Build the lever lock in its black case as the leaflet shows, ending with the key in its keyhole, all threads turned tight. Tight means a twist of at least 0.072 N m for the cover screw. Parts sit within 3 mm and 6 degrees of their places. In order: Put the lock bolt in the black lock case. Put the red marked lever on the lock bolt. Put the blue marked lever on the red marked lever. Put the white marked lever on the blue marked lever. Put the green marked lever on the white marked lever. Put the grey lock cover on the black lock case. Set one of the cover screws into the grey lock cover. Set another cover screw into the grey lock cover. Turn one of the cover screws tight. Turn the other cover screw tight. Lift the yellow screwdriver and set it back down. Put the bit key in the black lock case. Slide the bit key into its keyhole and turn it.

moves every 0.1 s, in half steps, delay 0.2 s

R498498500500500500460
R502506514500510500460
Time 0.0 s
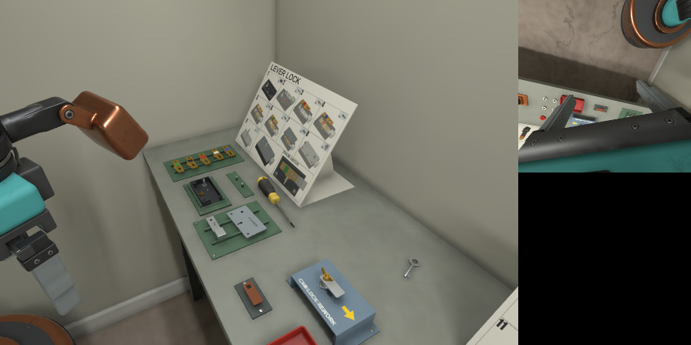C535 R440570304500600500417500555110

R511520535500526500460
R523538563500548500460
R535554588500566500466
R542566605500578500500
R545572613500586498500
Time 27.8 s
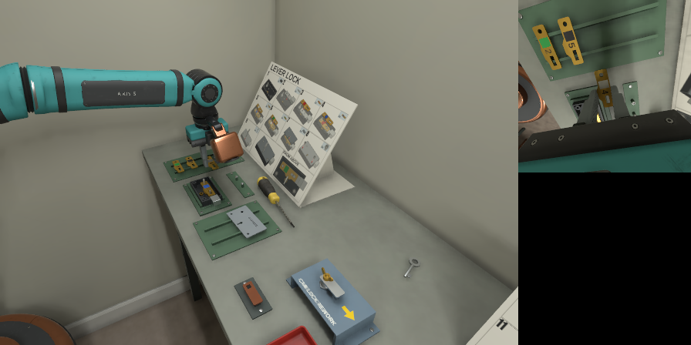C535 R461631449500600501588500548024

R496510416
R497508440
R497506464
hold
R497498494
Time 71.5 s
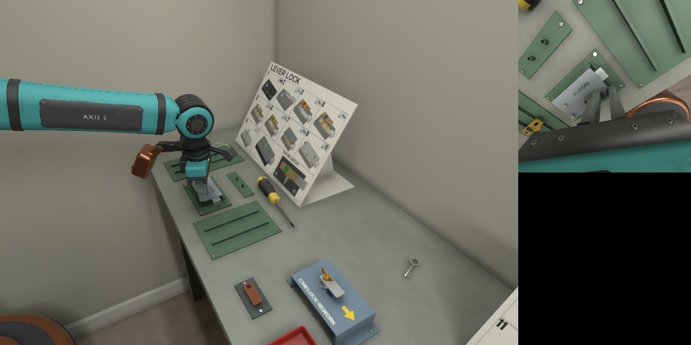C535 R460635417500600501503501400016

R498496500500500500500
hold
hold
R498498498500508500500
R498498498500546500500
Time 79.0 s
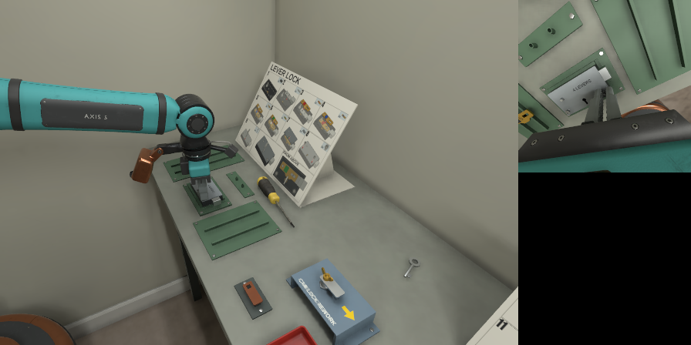C535 R460635417500600500519500402007

R496498499500592500500
R498498500500628500500
R498498500500644500500
R498498500502648500500
R498498500502650500500
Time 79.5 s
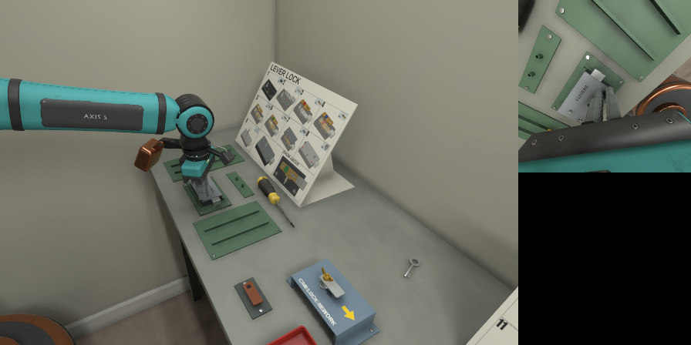C535 R460635417500600500481500402007

R498498500502650498500
R498498500502650498500
R498498500500650498500
R498498500500650498500
R498498500500650498500
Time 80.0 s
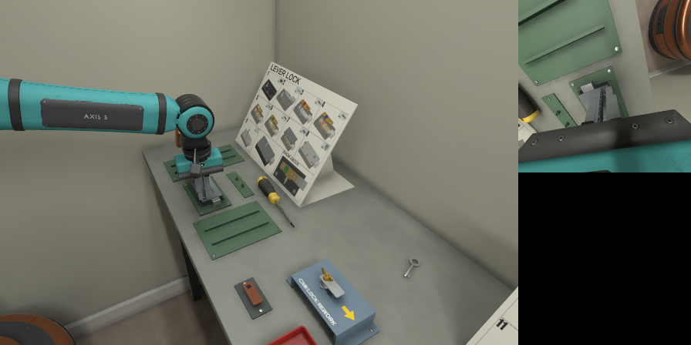C535 R460635417500600500406500465007

R498498500500650498500
R498498500502650498500
R498498500500650498500
R498498500500652498500
R498498500500652500500
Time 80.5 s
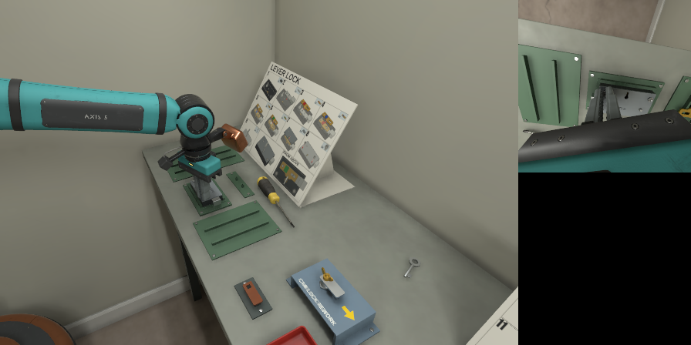C535 R460635417500600500430500571007

R498498498500652500500
R498498498500650500500
R498498498500650500500
R498498498498650500500
R498498498498650500500
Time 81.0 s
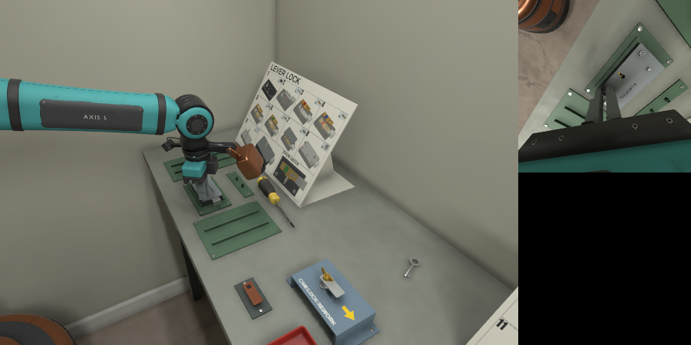C535 R460635417500600501516499599007

R498498498498650500500
R498498498498650502500
R498498498500650502500
R498498498500650502500
R498498498500652502500
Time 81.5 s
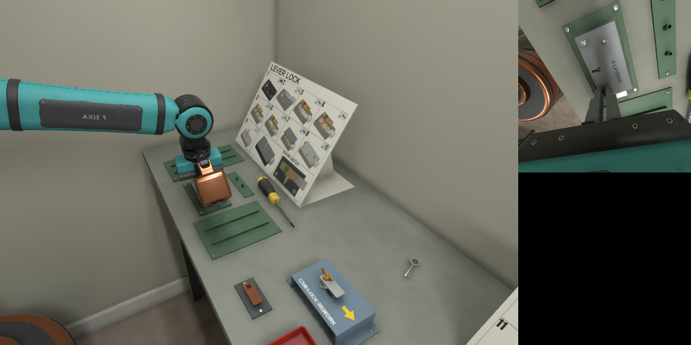C535 R460635417501600501596499527007

R498498500500652502500
R498498500500644502510
R498498500500604502509
hold
R496496499500522500500
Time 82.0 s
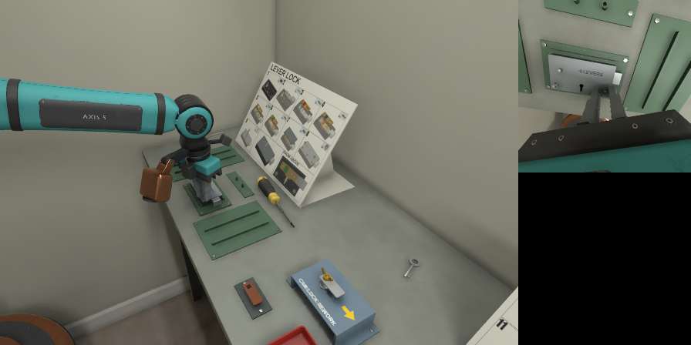C535 R460635417501600500573500431017

R496496499500506500500
hold
hold
hold
R498496500500454500500
R498496500500408500500
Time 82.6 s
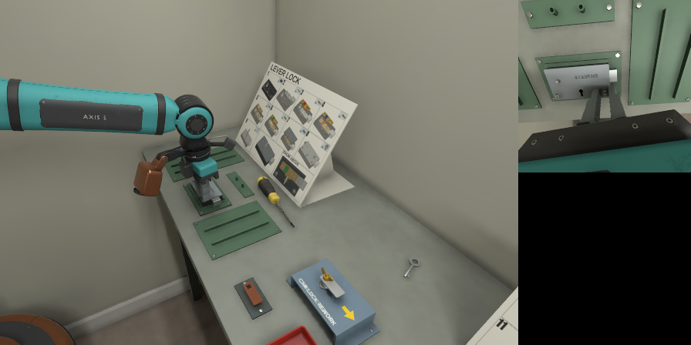C535 R460635417500600500560500420016

R498498500500368500500
R498498498500354500500
R498498498500350498500
R498496498500350498500
R498496500500350498500
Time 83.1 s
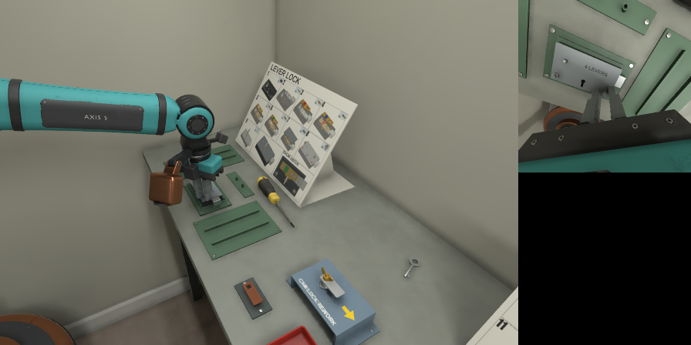C535 R460635417500600500594501466016

R498496500500350498500
R498496500500348498500
R496496499500348498500
R496496499500348500500
R496498499502350500500
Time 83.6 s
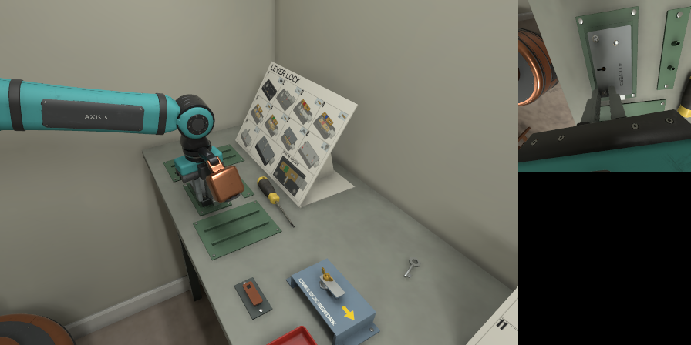C535 R460635417500600500577500564016

R498498500502350500500
R498498500502350500500
R498496500502350498500
R498496498500350498500
R498496498500350500500
